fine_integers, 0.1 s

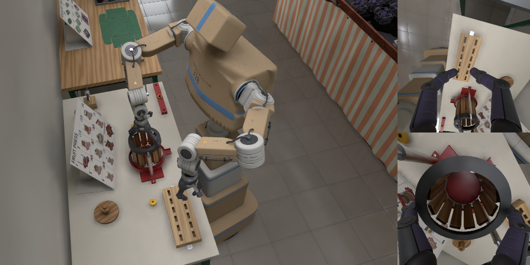R 378 -105 172, 0 0 -100, -51 86 0, 126, tips 0 -88 137, 0 86 138. L 377 353 311, 0 0 -100, 100 1 0, 24, tips 0 20 146, 0 -20 147. Base. Camera 713 952 1537, -34 -54 -77, -86 52 1
37753,-10478,17154,8227,-30319,-9,12610,0,-8809,13694,0,8600,13824,37724,35264,31085,22105,22321,-24,2351,0,2027,14571,0,-1984,14663,0,0,0

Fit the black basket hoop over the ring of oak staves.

37729,-10496,16670,8226,-30328,0,12610,0,-5589,14735,0,3389,14928,37726,35256,31088,22105,22317,-29,2391,0,2035,14570,0,-2045,14655,-1,24,6
